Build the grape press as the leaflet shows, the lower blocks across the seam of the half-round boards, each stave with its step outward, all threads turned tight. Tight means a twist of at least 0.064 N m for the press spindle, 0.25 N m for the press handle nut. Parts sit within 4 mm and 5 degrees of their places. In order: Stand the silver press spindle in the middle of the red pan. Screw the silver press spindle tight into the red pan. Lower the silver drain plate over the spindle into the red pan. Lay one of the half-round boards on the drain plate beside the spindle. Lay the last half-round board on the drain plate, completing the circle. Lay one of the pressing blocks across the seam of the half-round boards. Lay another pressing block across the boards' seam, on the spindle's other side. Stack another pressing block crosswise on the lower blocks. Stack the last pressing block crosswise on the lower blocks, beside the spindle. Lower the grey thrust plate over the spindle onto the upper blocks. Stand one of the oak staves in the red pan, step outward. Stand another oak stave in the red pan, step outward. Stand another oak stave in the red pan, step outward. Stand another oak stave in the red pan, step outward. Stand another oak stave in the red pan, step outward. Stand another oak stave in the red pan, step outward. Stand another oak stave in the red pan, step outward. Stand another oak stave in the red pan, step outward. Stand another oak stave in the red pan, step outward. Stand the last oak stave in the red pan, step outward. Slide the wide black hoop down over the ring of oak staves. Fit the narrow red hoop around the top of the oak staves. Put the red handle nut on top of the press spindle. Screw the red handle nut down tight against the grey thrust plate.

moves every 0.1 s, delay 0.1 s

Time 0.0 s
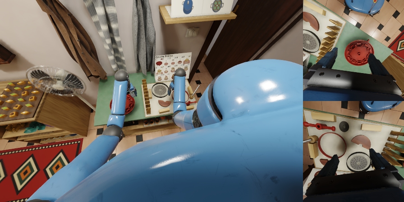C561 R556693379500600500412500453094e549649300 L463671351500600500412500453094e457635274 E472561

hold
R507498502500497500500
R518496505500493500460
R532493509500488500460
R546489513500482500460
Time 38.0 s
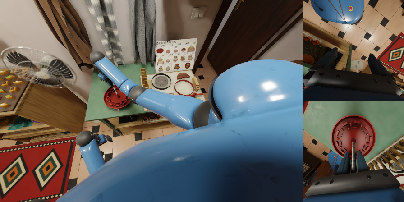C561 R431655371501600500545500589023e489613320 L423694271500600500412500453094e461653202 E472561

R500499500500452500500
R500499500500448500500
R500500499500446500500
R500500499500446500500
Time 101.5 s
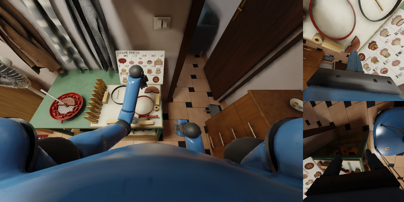C561 R550681298494594534492533406074e566643201 L491656368510594532458475587000e464645285 E500561

B500493500
hold
hold
hold
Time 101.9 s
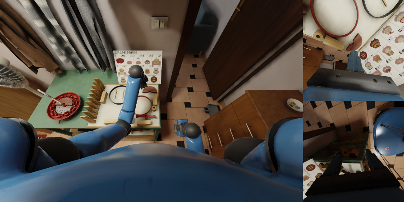C561 R550681298494594534492533406074e566643201 L491656368510594532458475587000e464645285 E500561

hold
hold
hold
R500504500e500505500 L500504500e500505500
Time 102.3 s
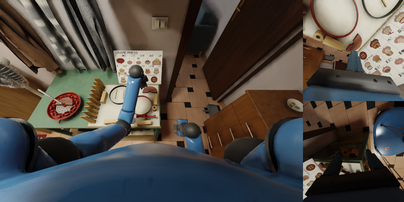C561 R550681298494594534492533406074e567643201 L491656368510594532458475587000e464645285 E500561

R500512500e500513500 L499512500e500513500
R500519500e500519500 L499519500e500519500
R500521500e500520500 L500521500e500521500
R500520500e500520500 L501520500e500520500
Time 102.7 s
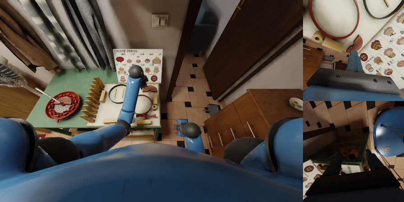C561 R550681298494594534492533406074e567643201 L491657368510594532458475587000e464645285 E500561

R500514500e500516500 L501514500e500516501
L500505500
hold
hold
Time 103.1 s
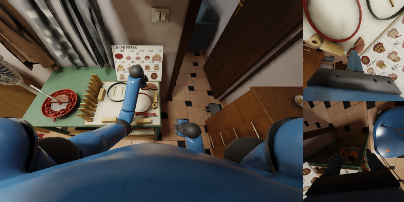C561 R550681298494594534492533406074e567643201 L491656368510594532458475587000e464645285 E500561

hold
hold
L501508507497504502500
L503516517494509504540
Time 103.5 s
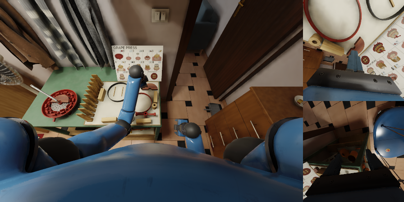C561 R550681298494594534492533406074e567643201 L491657368510594531458475588000e464645285 E500561

L504525527491514505540
L505531533489517507540
L505530533489517506540
L504526528490515504540
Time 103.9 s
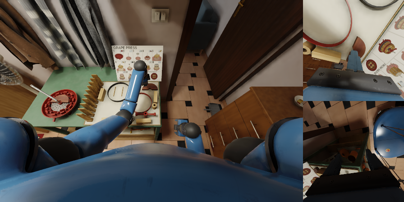C561 R550681298494594534492533406074e567643201 L493667379507598517477485596000e467637297 E500561

L503523524491513503540
L503519518493510503540
L502515512495507502540
L501509506498504500540
